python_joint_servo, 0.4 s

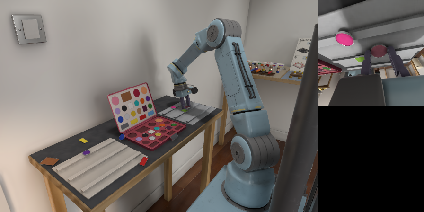R joints 36 30 13 100 -35 76 -38, 467 -226 22, -25 0 -97, 0 -100 0, 35. Torso joints 320. Camera -72 631 441, 59 -71 -38, -77 -63 -1
arm.servo_j([0.624, 0.524, 0.229, 1.745, -0.615, 1.334, -0.661])
arm.gripper.move(0.035)
torso.move(0.320)

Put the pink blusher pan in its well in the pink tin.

arm.servo_j([0.562, 0.459, 0.231, 1.754, -0.585, 1.377, -0.555])
arm.gripper.move(0.033)
